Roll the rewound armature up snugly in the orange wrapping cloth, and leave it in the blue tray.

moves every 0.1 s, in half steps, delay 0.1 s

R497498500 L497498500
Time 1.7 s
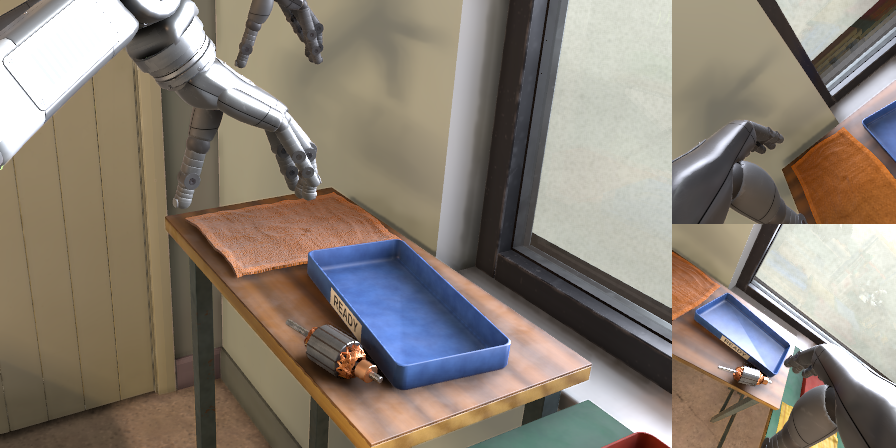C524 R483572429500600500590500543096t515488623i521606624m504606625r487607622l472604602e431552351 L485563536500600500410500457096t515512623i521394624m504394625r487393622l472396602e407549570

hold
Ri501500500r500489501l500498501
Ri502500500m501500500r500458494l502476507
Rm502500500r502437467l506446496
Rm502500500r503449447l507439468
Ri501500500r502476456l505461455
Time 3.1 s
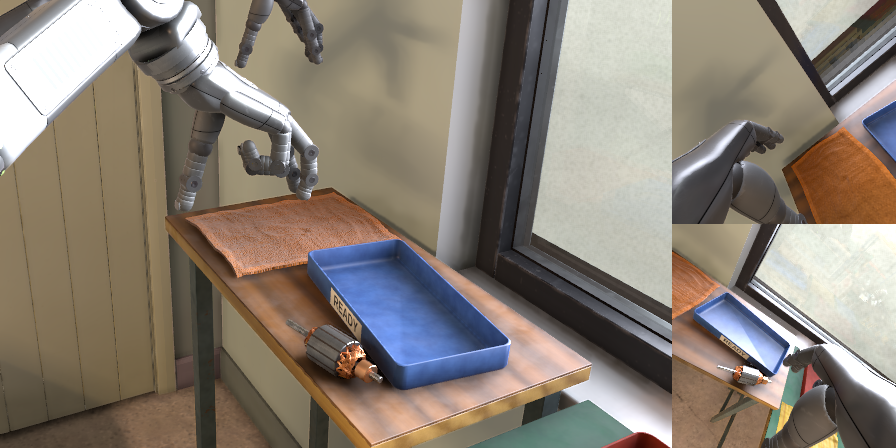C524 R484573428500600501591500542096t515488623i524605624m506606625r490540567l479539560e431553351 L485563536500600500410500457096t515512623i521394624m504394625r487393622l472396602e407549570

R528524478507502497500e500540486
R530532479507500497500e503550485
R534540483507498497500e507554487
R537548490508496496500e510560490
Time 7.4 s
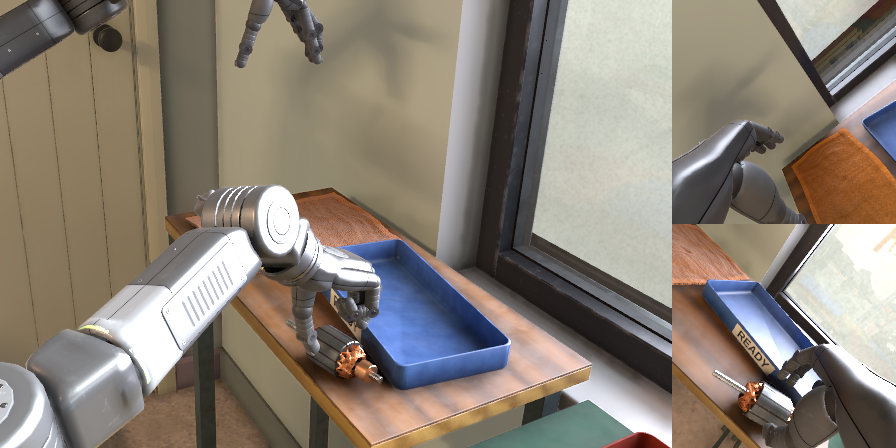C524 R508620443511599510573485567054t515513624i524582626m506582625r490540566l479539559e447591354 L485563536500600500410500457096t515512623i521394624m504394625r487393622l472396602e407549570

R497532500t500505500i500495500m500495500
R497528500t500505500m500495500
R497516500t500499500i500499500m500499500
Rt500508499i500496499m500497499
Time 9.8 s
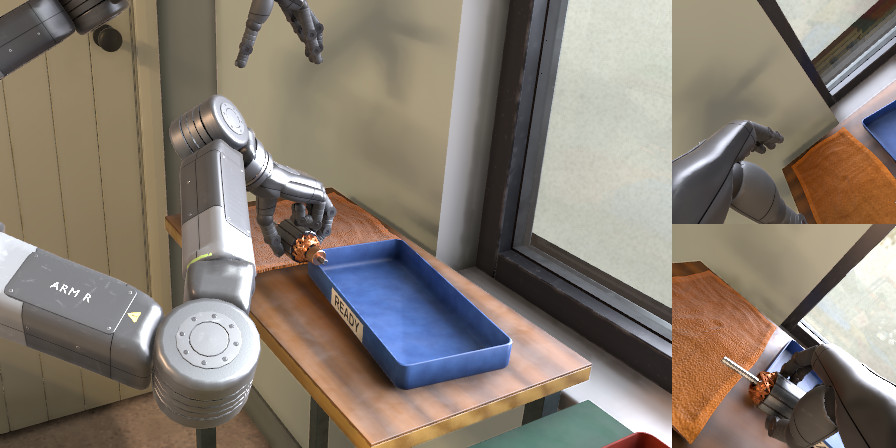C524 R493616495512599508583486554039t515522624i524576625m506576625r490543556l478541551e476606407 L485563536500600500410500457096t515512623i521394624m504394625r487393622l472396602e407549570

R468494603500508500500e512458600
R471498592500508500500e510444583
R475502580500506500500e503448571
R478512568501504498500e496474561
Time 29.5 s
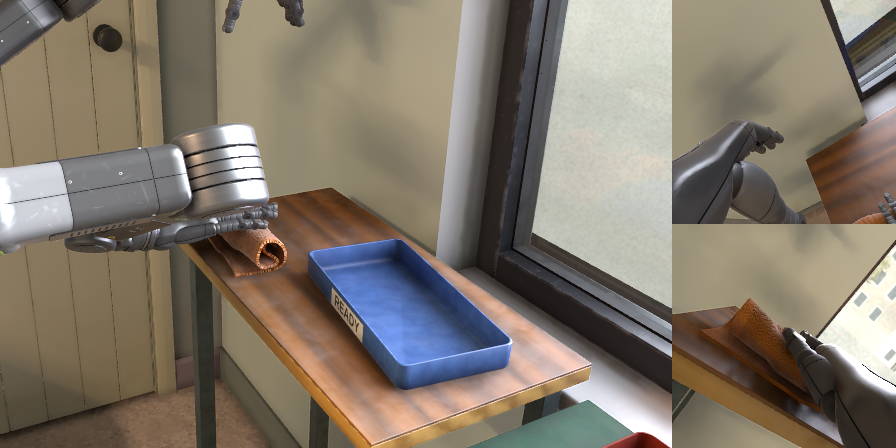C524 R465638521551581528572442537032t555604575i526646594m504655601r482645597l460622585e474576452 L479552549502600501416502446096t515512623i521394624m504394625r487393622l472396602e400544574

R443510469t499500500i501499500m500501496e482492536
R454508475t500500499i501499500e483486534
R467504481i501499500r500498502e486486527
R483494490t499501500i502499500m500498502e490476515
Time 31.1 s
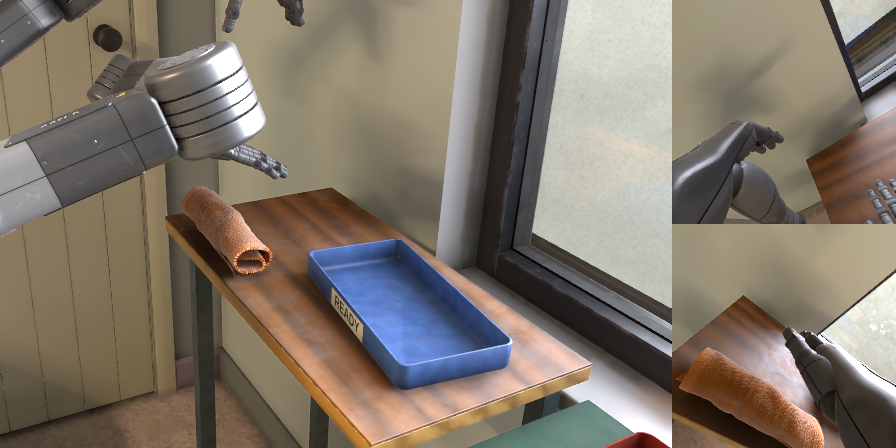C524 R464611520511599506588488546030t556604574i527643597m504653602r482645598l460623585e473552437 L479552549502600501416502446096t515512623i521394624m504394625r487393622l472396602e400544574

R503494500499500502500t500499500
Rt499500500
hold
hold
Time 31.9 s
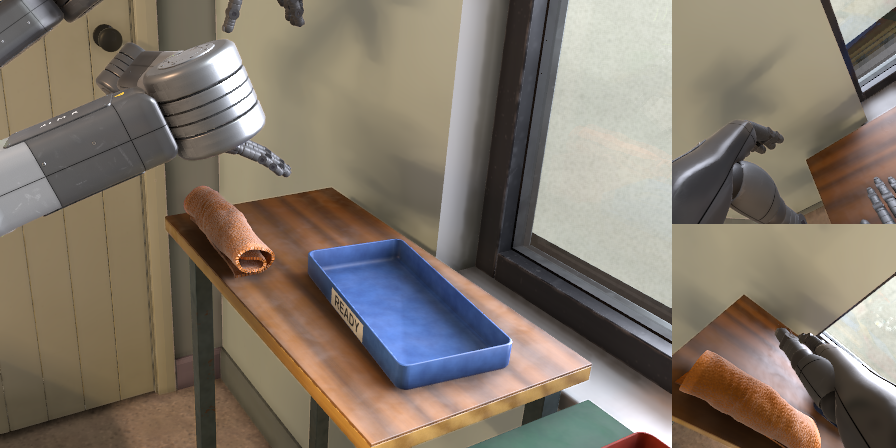C524 R465610521509600505588490546035t569592582i526637604m505648607r483637605l460620587e473551436 L479552549502600501416502446096t515512623i521394624m504394625r487393622l472396602e400544574

Rt448409536i498475516m501467515r507414457l517423479
Rt443434518i499485508m501477507l512446460
Rt462466503m500487502l508482467
Rt487485497l504499485
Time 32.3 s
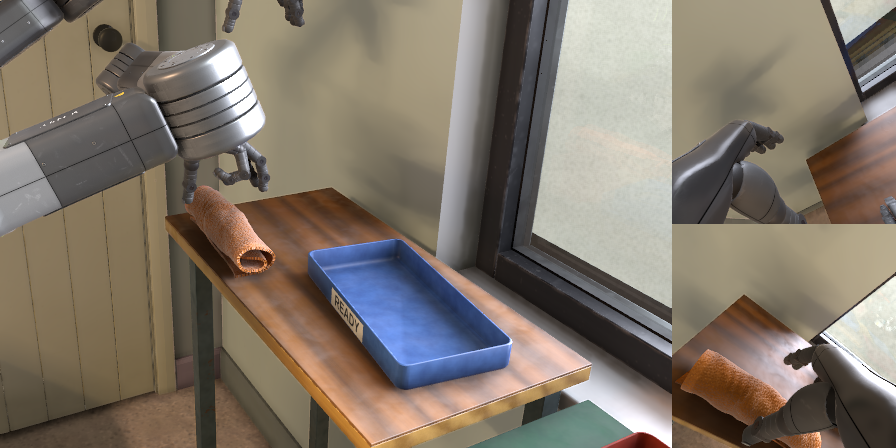C524 R465610521509600505588490546096t526497626i524607624m506610625r490540573l477538569e473552436 L479552549502600501416502446096t515512623i521394624m504394625r487393622l472396602e400544574

Rt493494498r500501495l501501494
Rr500501496
hold
Rt498503501i500495501m500497500
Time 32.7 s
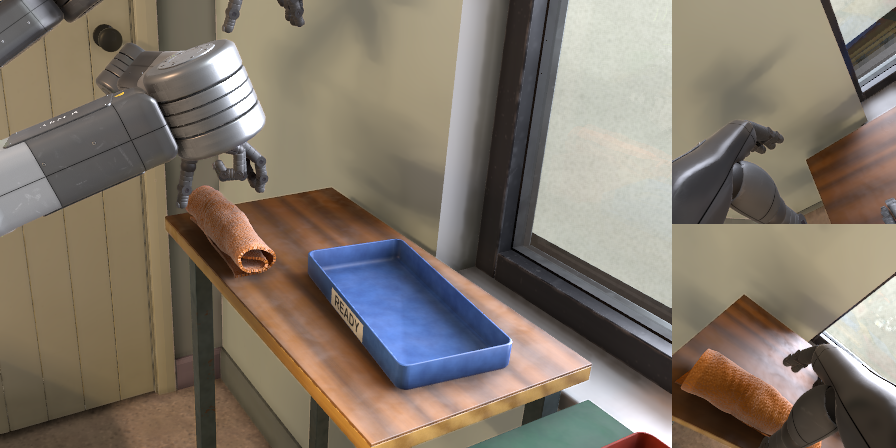C524 R465610521509600505588490546096t516488623i524606624m506607625r490540567l478539560e473552436 L479552549502600501416502446096t515512623i521394624m504394625r487393622l472396602e400544574

R500502500498500506500t499505501i500493501m500495500
R504506501492500514500i500493501
R509510504489500522500t500505501i500496500m500495500
R511514505487500528500t500505500m500495500
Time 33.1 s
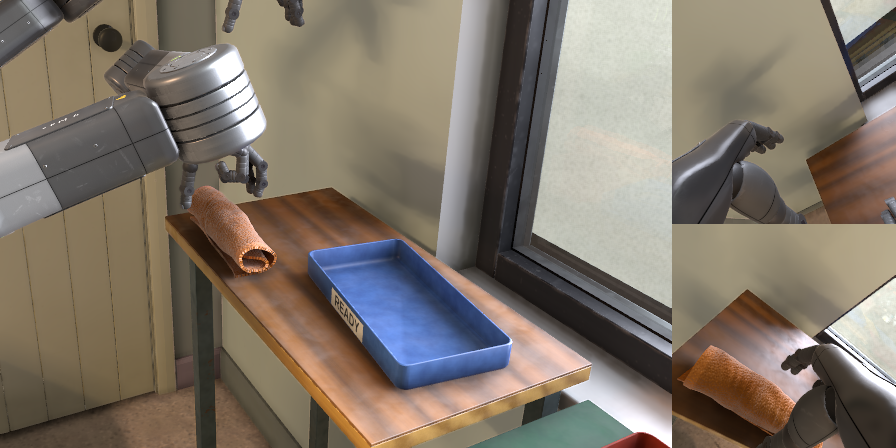C524 R465611521502600501589498546092t515493624i524598626m506602625r490540566l478539560e473552436 L479552549502600501416502446096t515512623i521394624m504394625r487393622l472396602e400544574

R511522505485500531500t500504500i500499500m500495500
R509530504485500528500t500508501i500496500m500496500r500500499
R506540502488500521500t500500499i500499500m500499500r500499500
R503548500492500514500t500499500r500499500
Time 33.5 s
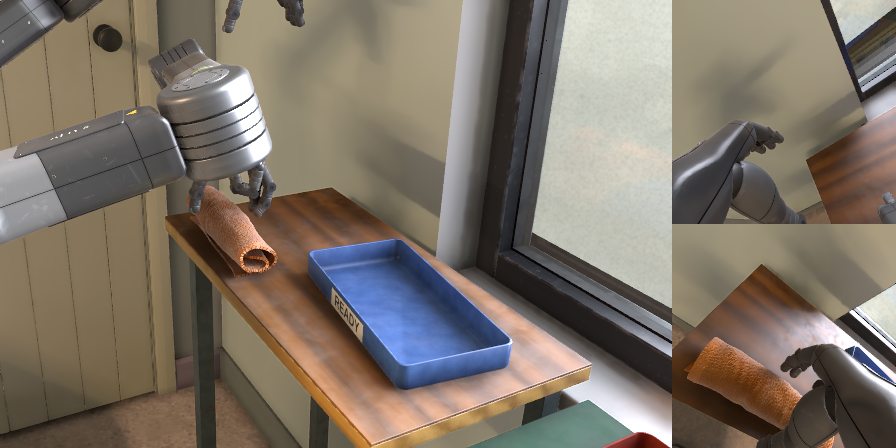C524 R467617522481598490587522545080t515500625i523595626m506596625r490540566l478539560e475558438 L479552549502600501416502446096t515512623i521394624m504394625r487393622l472396602e400544574

R501544498495500511500i500502500r500500501
R498532499497500508500t500503500i500497500m500497500r500501500
R498518499t500510500i500491500m500491500
R498508499t500511500i500488500m500488500
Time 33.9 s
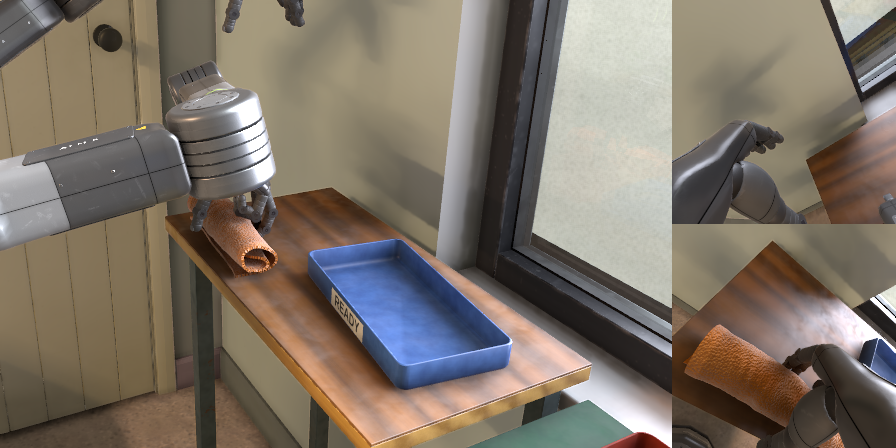C524 R467626522474595486585530544079t515500625i523594626m506595625r490540566l478539560e476564440 L479552549502600501416502446096t515512623i521394624m504394625r487393622l472396602e400544574

Rt500511500i500489500m500488500
Rt500503500i500499500m500498500
Rt501515499i500493500m500493499r500500498l501500498
Rt500502500i500496500m500495500r500499500l501500500
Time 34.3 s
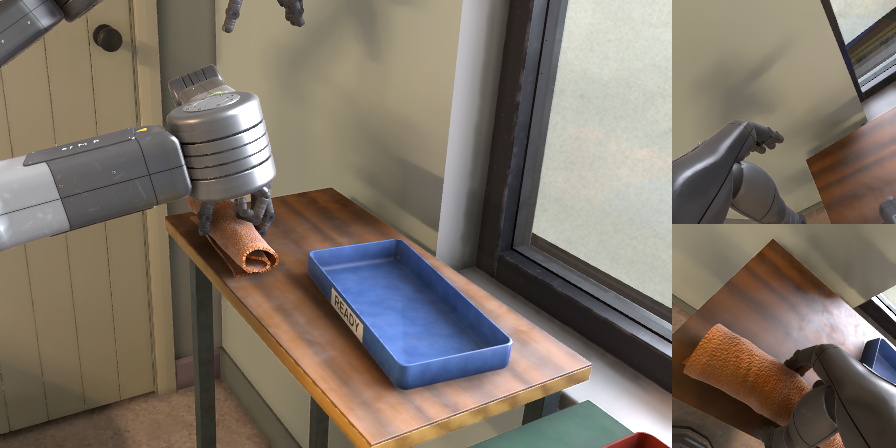C524 R467626522474596486585529544060t515510625i524585626m506585625r490541566l478539560e476564440 L479552549502600501416502446096t515512623i521394624m504394625r487393622l472396602e400544574

Rt500503500i500495500m500494500r500500501
Rt500503500i500491500m500490500l500500501
R497500498t500503500i500489500m500489500
Rt500504500i500495500m500500499
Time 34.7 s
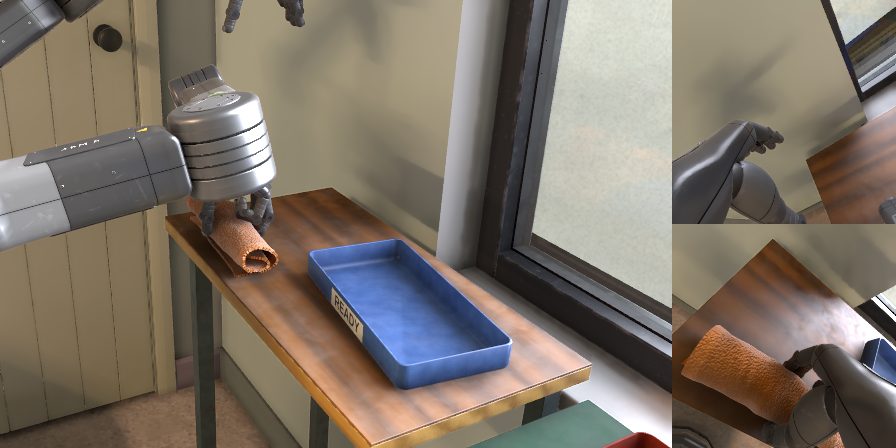C524 R467626522474596486585529544051t515514625i524580626m506581626r490540566l479539559e476564440 L479552549502600501416502446096t515512623i521394624m504394625r487393622l472396602e400544574

Rt500510499i499495499m500495498r500500499
Rt502526495i499489498m500488497r500500497l500500498
Rt503538489i498481496m499480495
Rt504540488i498480496m499480495r500500497l501500497
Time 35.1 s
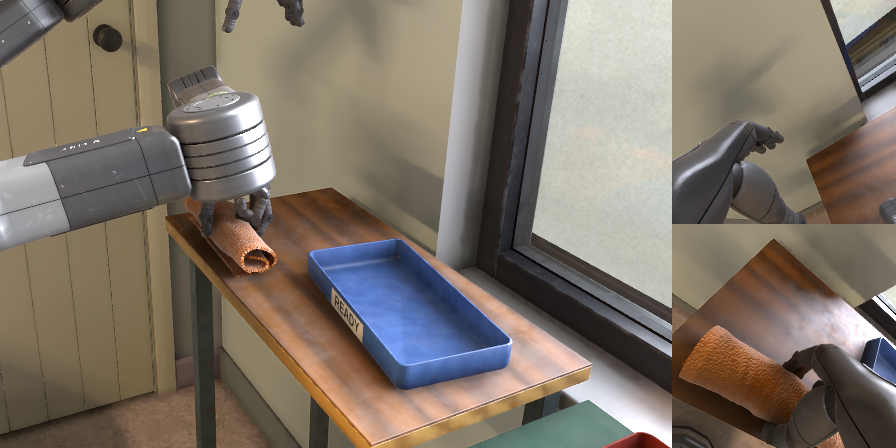C524 R467626522474596486585529544049t515515625i524579625m506579625r490540564l479539558e476565440 L479552549502600501416502446096t515512623i521394624m504394625r487393622l472396602e400544574

Rt503540487i498480496m499480494r500500497
Ri498479496l501501497
Rt503541487m500479494r500500497
Ri498478496m500478494l500500498
Rt504542486i498478495r500500497l500500498
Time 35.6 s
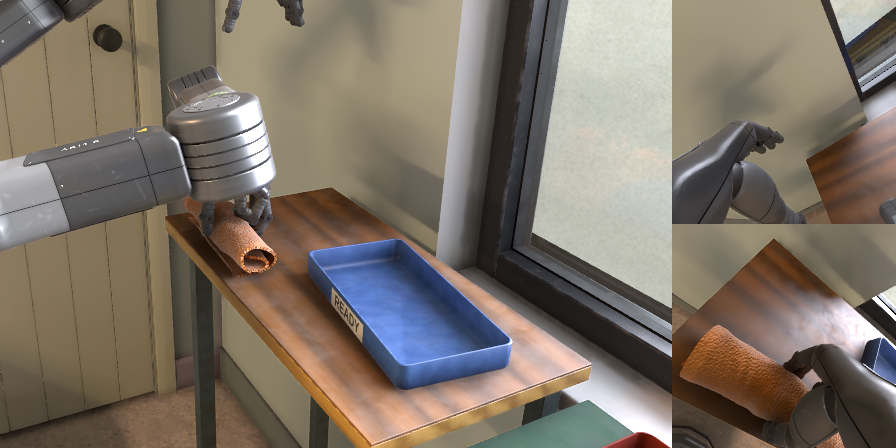C524 R467626522474596486585529544048t515515625i523578625m506579625r490541560l479540555e476565440 L479552549502600501416502446096t515512623i521394624m504394625r487393622l472396602e400544574

Ri498478495m499478494l500500498
R498488499r500501497l500501498
R500476500
R503452500l500501499
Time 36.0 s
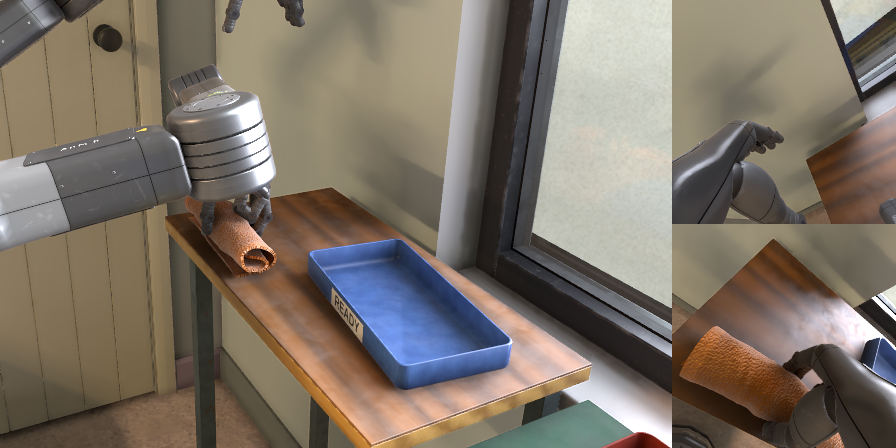C524 R467626522474595486585530544048t515515625i523578625m506579626r490541557l479540552e476564440 L479552550502600501416502446096t515512623i521394624m504394625r487393622l472396602e400544574

R504424501r499501499l500501499
R510402493t503541487
R517404480r499501499
R528432454t503540487i499479495m499478493r500501499
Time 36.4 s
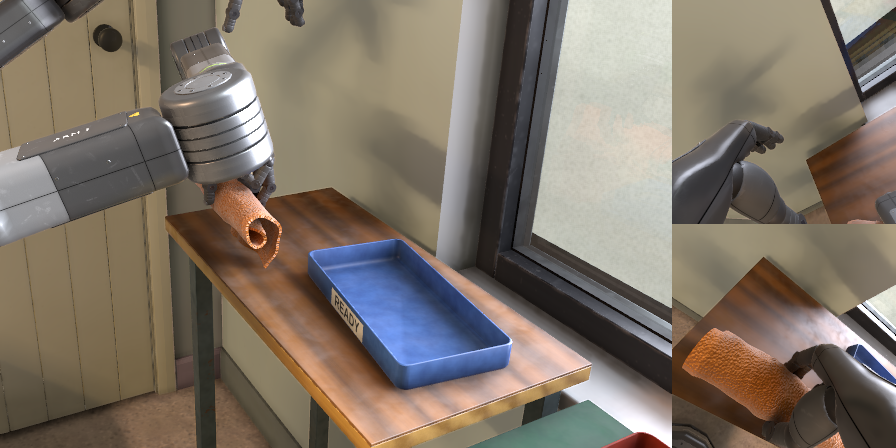C524 R469611521474596487585529544048t516515625i523578625m506579626r490542556l478541551e475559439 L479552550502600501416502446096t515512623i521394624m504394625r487393622l472396602e400544574

R538464426500504500500t502540488e508492430
R541486411t502539488i498479496m499479494e507498414
R541494409500504500500e506504413
R541496409500504500500i498480496e501508410
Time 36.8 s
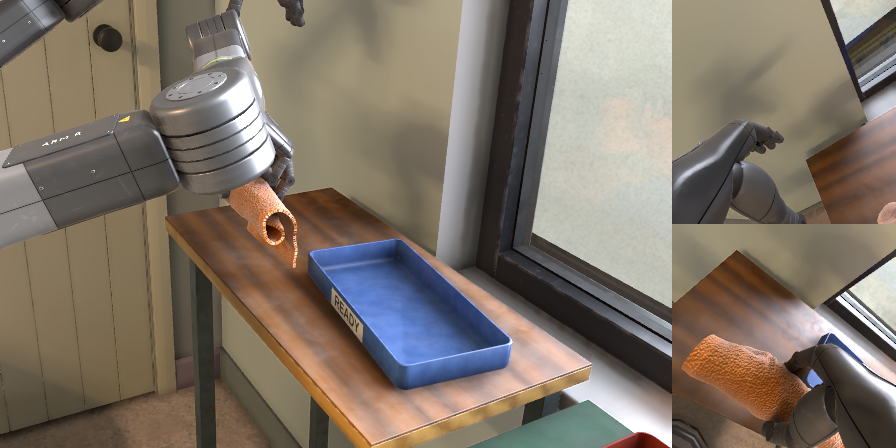C524 R477605506474596487586529543048t516515625i524578626m506579626r490543556l478542551e476556425 L479552549502600501416502446096t515512623i521394624m504394625r487393622l472396602e400544574

R541494409500504500500t502538489
R541494409498504499500
R541494411498504499500
R541494411497504500500t502537489m500479494
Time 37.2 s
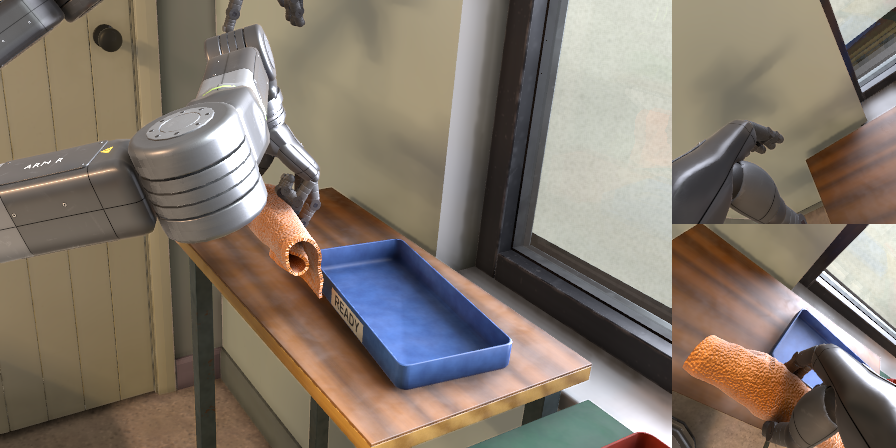C524 R486606487473596488587529540048t516515625i523578626m506579626r490543556l478542551e475558405 L479552549502600501416502446096t515512623i521394624m504394625r487393622l472396602e400544574

R540494410499504502500
R537494414500504500500
R535492420498504499500i498480496m499480494
R530492438t502536490e480508456
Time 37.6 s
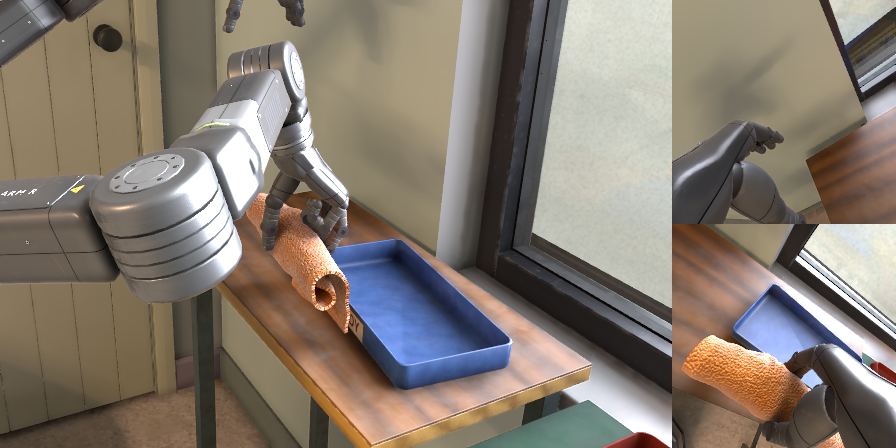C524 R495606468472595489588530537048t516515625i524578626m507579626r490543556l478542551e472563389 L479552549502600502416502446096t515512623i521394624m504394625r487393622l472396602e400544574

R519492460498502499500e487502473
R507492483e493502485 L496498502
R501490496e500502497
Ri498481496
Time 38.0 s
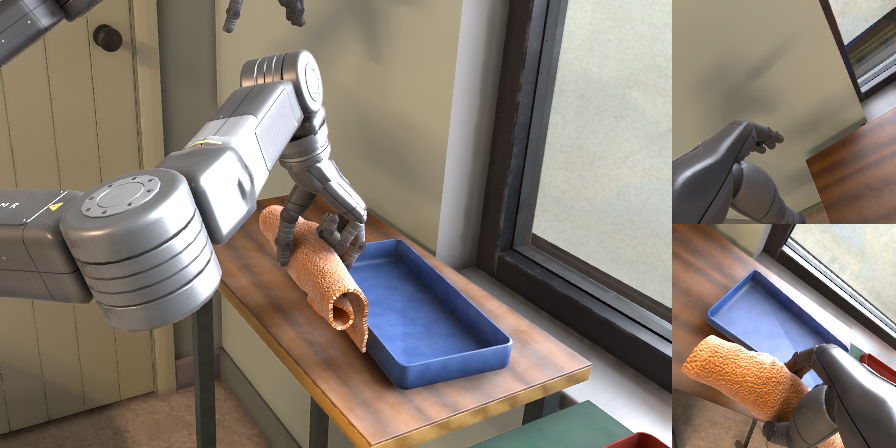C524 R499606460472595489588530536048t515515625i524578626m507579626r490543556l478542551e469565381 L479552549502600502416502446096t515512623i521394624m504394625r487393622l472396602e400544574

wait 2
Ri498480496
R496492502
R494490505
hold
